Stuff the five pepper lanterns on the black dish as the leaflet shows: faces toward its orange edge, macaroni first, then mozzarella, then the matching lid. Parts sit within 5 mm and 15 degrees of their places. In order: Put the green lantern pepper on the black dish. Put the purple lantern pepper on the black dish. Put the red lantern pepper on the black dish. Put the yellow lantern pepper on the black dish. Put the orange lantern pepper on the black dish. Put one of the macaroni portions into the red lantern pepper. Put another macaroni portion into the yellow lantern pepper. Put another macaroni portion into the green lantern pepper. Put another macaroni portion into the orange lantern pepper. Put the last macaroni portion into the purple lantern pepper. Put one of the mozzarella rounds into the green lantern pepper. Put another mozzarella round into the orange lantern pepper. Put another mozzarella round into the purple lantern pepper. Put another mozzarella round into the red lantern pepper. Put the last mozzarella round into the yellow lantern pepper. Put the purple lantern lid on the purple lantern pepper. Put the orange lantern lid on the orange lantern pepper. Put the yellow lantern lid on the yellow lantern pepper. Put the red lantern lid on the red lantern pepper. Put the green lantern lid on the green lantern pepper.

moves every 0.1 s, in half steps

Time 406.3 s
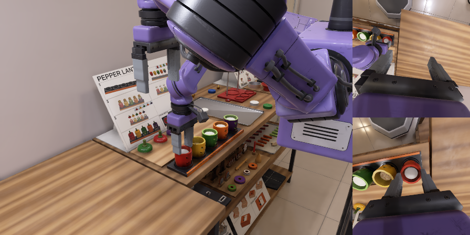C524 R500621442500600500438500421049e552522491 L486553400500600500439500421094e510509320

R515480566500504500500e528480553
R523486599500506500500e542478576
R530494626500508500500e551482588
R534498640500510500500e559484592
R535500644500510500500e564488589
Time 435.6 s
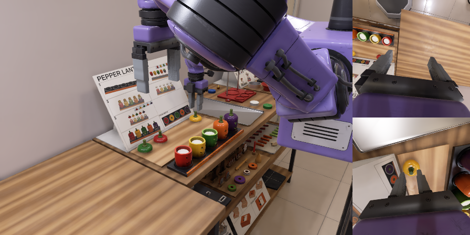C524 R514624530500600500578500438030e592536537 L487553400500600500439500421094e510509320

R500542500
R500528500
hold
hold
hold
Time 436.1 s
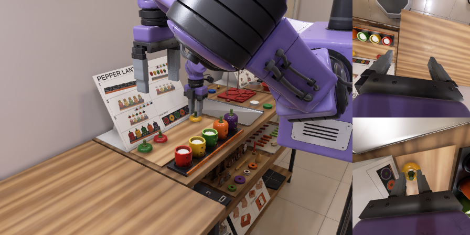C524 R514630530500600500578500438030e590539537 L487553400500600500439500421094e510509320

hold
R500500500500500500478
hold
hold
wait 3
R500480500e507496502
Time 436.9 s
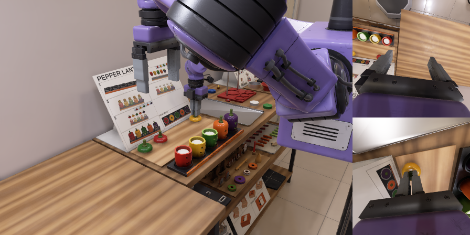C524 R514630530500600500578500438010e590539537 L487553400500600500439500421094e510509320

R500456498e511486503
R500420494e517470504
R500398484e519456501
R500402451e514450497
R497420416e498456490
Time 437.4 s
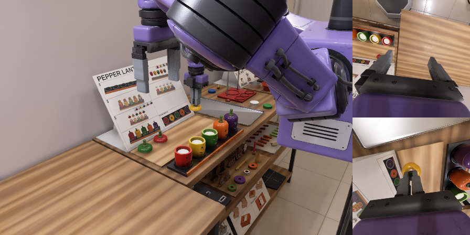C524 R514614527499600500578500438010e593533537 L487553400500600500439500421094e510508320

R497452385e480464485
R495476367e464472478
R495492359e452476473
R496500354e444478467
R496500354e439480462
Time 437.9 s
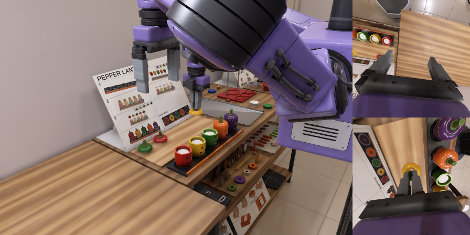C524 R513610500500600500578500438010e587527533 L486553400500600500439500421094e510509320

R498500354e435480457
R496500354e431480449
R496500354e430482444
R496500356e430484437
R496498365e434488436
